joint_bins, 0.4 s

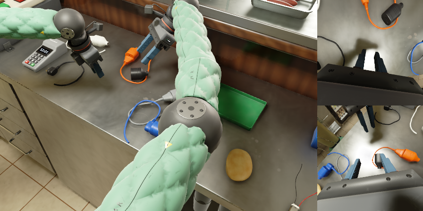R joints 90 1 -92 36 -47 98 78, 952 133 125, -51 44 -74, 66 75 0, 58. L joints 93 51 -95 103 -97 73 37, 842 250 74, 25 -11 -96, -28 -96 3, 25. Torso joints 650. Camera 321 -343 698, 58 38 -72, 55 -84 0

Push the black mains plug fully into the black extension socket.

122 126 128 129 127 107 145 135 131 144 126 115 143 148 132 58 126
